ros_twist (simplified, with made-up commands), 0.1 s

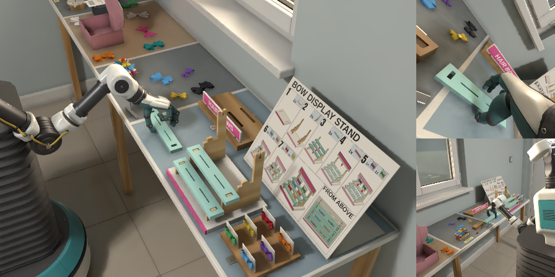R 591 -236 783, 5 -23 -97, 100 -2 5, 56, tips 15 11 125, 24 82 126, 6 82 125, -10 40 66, -21 39 59. Base. Camera 180 -1372 1735, 35 68 -64, 89 -46 0

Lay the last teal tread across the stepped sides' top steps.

twist: {linear: {x: 0.002, y: 0.002, z: -0.019}, angular: {x: 0.00, y: 0.00, z: 0.00}}
gripper: {position: 0.056}
thumb: {thumb_x: 0.000, thumb_y: 0.000, thumb_z: 0.000}
index: {index_x: 0.000, index_y: 0.000, index_z: 0.000}
middle: {middle_x: 0.000, middle_y: 0.000, middle_z: 0.000}
ring: {ring_x: 0.000, ring_y: 0.000, ring_z: 0.000}
little: {little_x: 0.000, little_y: 0.000, little_z: 0.000}
cmd_vel: {linear: {x: 0.000, y: 0.000}, angular: {z: 0.00}}
